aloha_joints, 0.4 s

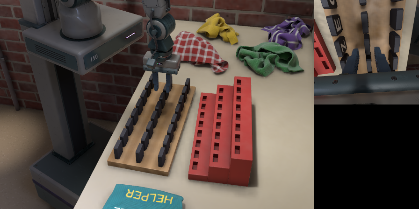R joints 5 35 4 133 -11 12 -102, 417 -9 97, 0 0 -100, -94 -35 0, 30. Torso joints 574. Base. Camera 1021 -840 821, -48 63 -61, 81 59 -3
[0.090, 0.609, 0.072, 2.327, -0.190, 0.211, -1.772, 0.27, 0.574, 0.000, 0.000, 0.000]

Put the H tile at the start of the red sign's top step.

[0.073, 0.652, 0.057, 2.324, -0.196, 0.171, -1.761, 0.27, 0.574, 0.000, 0.000, 0.000]
